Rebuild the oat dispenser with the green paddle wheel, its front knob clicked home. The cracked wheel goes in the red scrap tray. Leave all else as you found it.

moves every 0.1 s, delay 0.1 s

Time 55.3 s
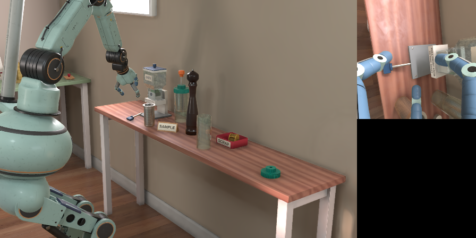C515 R443622822522575562597474497071t500450647i535520647m465520647e413505735

R485528491511519500500t500512500i495497500m505497500
R483531490510522495500t500512500
R484530491507522490500t500503499i494497499m506497499
R484529491504520486500t500511497i483490494m517491494
R486525492502517485500t500506499i494497498m506497498
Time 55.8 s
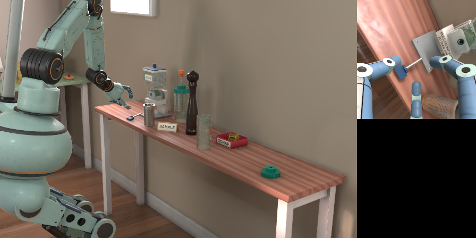C515 R436637818551562560586470458050t500463646i527516646m473515646e407515748

R489519494501513486500t500513497i489494496m511494496
R492513497500510490500t500498501i509505503m491505503
R496506499500505495500
R499502500
Rt500498501
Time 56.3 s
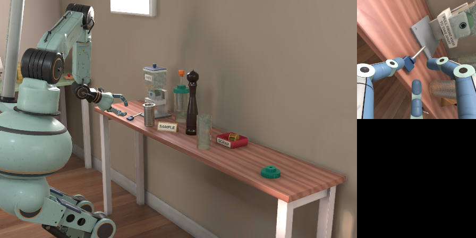C515 R432644815571550550570457443044t500468646i525515646m475515646e396530760

hold
hold
R501501501
R508505505
R515510509
R516512510
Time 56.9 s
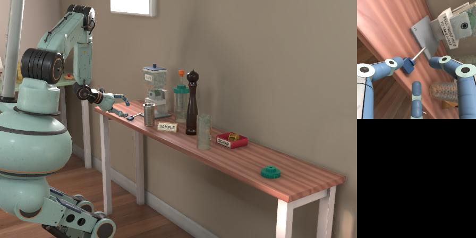C515 R434646816571550550570457443048t500467647i528516647m472516647e396531760

R513513508
R509512506
R505511504
R502506502
hold
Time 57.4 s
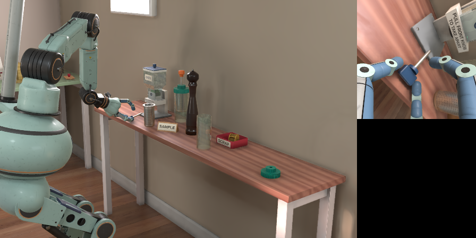C515 R440652820571550550570457443048t500467647i528516647m472516647e400538762

hold
Rt500508500i491495500m509495500
Ri492495501m509495501
Ri491495500m509494500
Rt500506499i493496499m509493499
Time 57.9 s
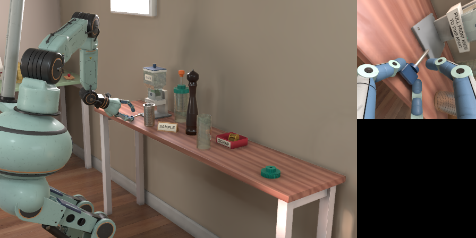C515 R440652820571550550570457444037t500472647i521512647m477515648e400539762

Rt500509498i495497499m510490497
Rt500512497
Rt500515496
Rt500516495
Rt500516493
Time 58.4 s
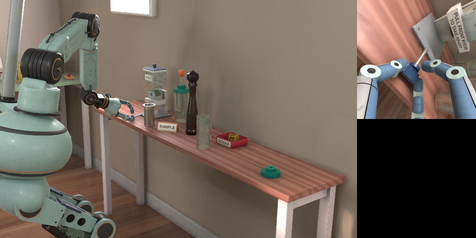C515 R440652820571550550570457444030t500475647i515509646m479517649e400539762

hold
hold
hold
R500489500
R501477501
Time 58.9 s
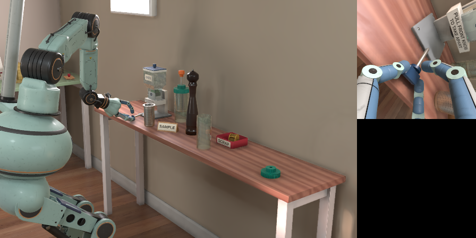C515 R440652820571550550570457444029t500479646i515509646m477519650e400539762

R504468503499502501500
R506463504498503503500
R508462505497504504500
R510463507497504504500
R510473508498503503500
